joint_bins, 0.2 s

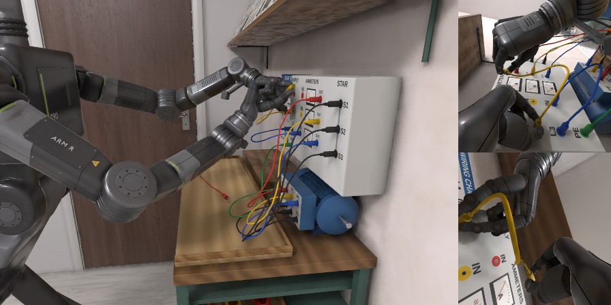R joints 51 6 -54 72 -103 -48 78, 658 -5 373, 91 -27 30, -9 59 80, 1, tips 15 35 124, 16 57 126, 7 45 63, -10 42 56, -22 42 51. L joints 69 23 -38 65 83 -59 -78, 687 107 298, 67 -19 -72, -1 97 -26, 0, tips 15 -36 124, 16 -56 126, 7 -44 71, -9 -40 63, -21 -39 57. Torso joints 368. Base. Camera 415 -754 418, 11 96 -28, 99 -11 -1

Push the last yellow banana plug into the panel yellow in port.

129 128 128 126 128 128 129 1 128 128 128 128 128 128 128 128 128 128 128 128 128 128 128 132 124 129 116 131 127 119 0 128 128 128 128 128 128 128 128 127 128 128 127 128 128 127 128 128 128 128
